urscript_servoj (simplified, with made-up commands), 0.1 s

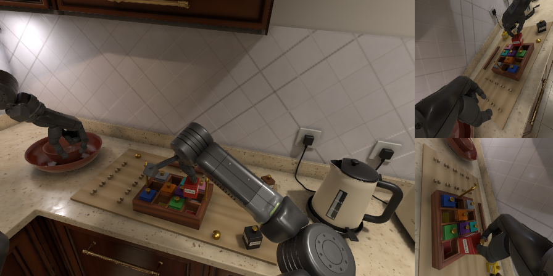R joints 98 30 -68 102 66 -86 18, 526 -74 170, 25 -25 -94, 73 69 1, 3, tips 15 33 124, 16 56 126, 7 45 63, -11 42 56, -22 42 51. L joints 115 65 -77 107 100 -83 17, 442 261 224, 0 -1 -100, -87 50 0, 14, tips 15 -26 124, 15 -68 125, 7 -43 74, -10 -40 66, -22 -39 59. Torso joints 275. Base. Camera 46 -227 588, 85 20 -49, 28 -96 8
right: servoj([1.7066, 0.5249, -1.1948, 1.7783, 1.1476, -1.5054, 0.3214])
right: rq_move(248)
right: set_thumb([0.015, 0.033, 0.124])
right: set_index([0.016, 0.056, 0.126])
right: set_middle([0.007, 0.045, 0.063])
right: set_ring([-0.011, 0.042, 0.056])
right: set_little([-0.022, 0.042, 0.051])
left: servoj([2.0082, 1.1293, -1.3390, 1.8687, 1.7374, -1.4437, 0.2954])
left: rq_move(217)
left: set_thumb([0.015, -0.026, 0.124])
left: set_index([0.015, -0.068, 0.125])
left: set_middle([0.007, -0.043, 0.074])
left: set_ring([-0.010, -0.040, 0.066])
left: set_little([-0.022, -0.039, 0.059])
set_torso([0.275])
set_base([0.000, 0.000, 0.0000])

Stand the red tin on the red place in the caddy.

right: servoj([1.6796, 0.5738, -1.2011, 1.8799, 1.1438, -1.5164, 0.3766])
right: rq_move(255)
right: set_thumb([0.017, 0.047, 0.120])
right: set_index([0.018, 0.042, 0.121])
right: set_ring([-0.011, 0.043, 0.056])
right: set_little([-0.021, 0.041, 0.051])
left: servoj([2.0082, 1.1285, -1.3393, 1.8649, 1.7372, -1.4445, 0.2928])
left: rq_move(216)
left: set_index([0.015, -0.067, 0.125])
left: set_middle([0.007, -0.043, 0.073])
left: set_little([-0.021, -0.039, 0.059])
set_base([0.000, 0.000, -0.0001])
